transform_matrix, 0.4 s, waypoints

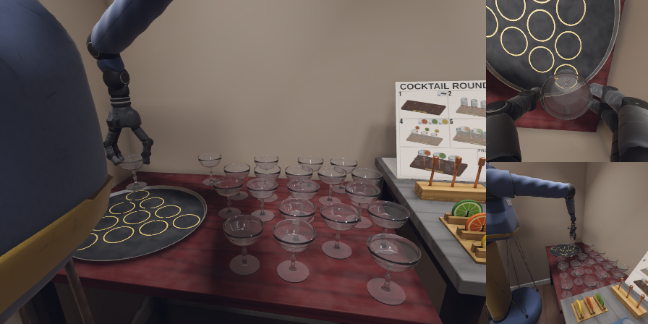R 810 258 143, 0 -1 -100, -2 100 -1, 80, tips 0 -54 177, 15 48 178, -15 49 178. Camera -13 -315 446, 92 20 -34, 21 -98 -3
matrix: -1.000 -0.017 0.003 0.810 -0.017 1.000 -0.007 0.258 -0.003 -0.007 -1.000 0.143; gripper: 0.080; thumb: 0.000 -0.054 0.177; index: 0.015 0.048 0.178; middle: -0.015 0.049 0.178

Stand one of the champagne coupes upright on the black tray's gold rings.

matrix: -1.000 -0.017 0.004 0.809 -0.017 1.000 -0.006 0.258 -0.004 -0.006 -1.000 0.113; gripper: 0.066; thumb: 0.000 -0.045 0.176; index: 0.015 0.040 0.177; middle: -0.015 0.040 0.177
